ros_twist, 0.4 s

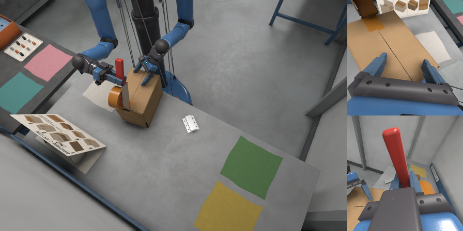R 487 -127 400, 51 85 -15, 80 -40 44, 26. L 351 -69 222, 26 -67 -69, -93 -37 0, 94. Base. Camera 1106 80 1239, -43 1 -90, 13 99 -5

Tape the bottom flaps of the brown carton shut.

right_twist: {linear: {x: -0.075, y: 0.039, z: -0.017}, angular: {x: -0.12, y: -0.24, z: 0.00}}
right_gripper: {position: 0.000}
left_twist: {linear: {x: 0.000, y: 0.000, z: 0.000}, angular: {x: 0.00, y: 0.00, z: 0.00}}
left_gripper: {position: 0.094}
cmd_vel: {linear: {x: 0.000, y: 0.000}, angular: {z: 0.000}}
